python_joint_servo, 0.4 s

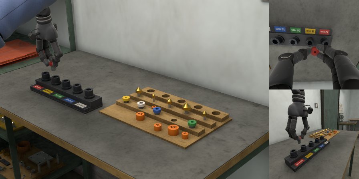R joints 117 7 -105 114 -66 13 101, 604 163 136, 10 7 -99, -12 99 6, 15, tips 0 -19 175, 15 16 177, -15 19 178. Torso joints 623. Camera -223 -1445 751, 57 72 -39, 78 -63 -4
arm.servo_j([2.044, 0.126, -1.839, 1.997, -1.156, 0.222, 1.765])
arm.gripper.move(0.015)
arm.move_thumb(0.000, -0.019, 0.175)
arm.move_index(0.015, 0.016, 0.177)
arm.move_middle(-0.015, 0.019, 0.178)
torso.move(0.623)

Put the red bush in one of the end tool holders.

arm.servo_j([2.041, 0.040, -1.824, 1.952, -1.150, 0.214, 1.811])
arm.gripper.move(0.000)
arm.move_thumb(0.000, 0.006, 0.162)
arm.move_index(0.015, -0.003, 0.169)
arm.move_middle(-0.015, -0.005, 0.168)
